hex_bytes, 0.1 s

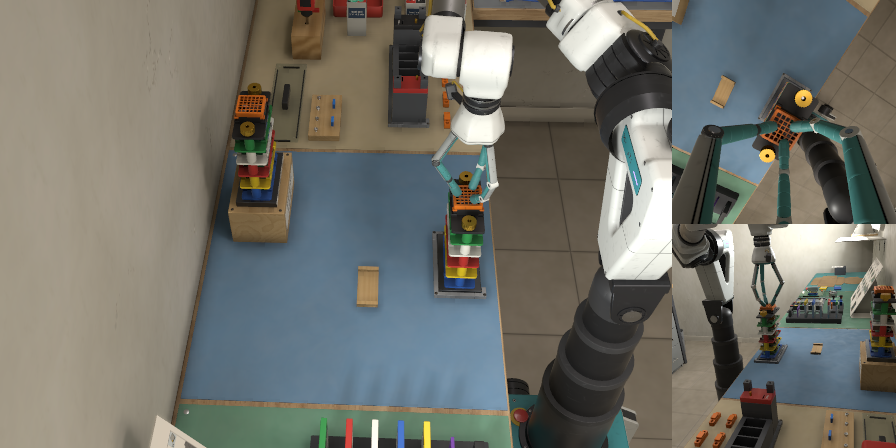R 209 1069 994, 0 100 0, 100 0 -4, 21, tips 0 -17 198, 14 8 198, -14 8 198. Base. Camera 1283, -2 76 65, 100 2 0

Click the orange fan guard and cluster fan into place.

7FD80382E800800800D138007F27FE8008008007F380E804800800800
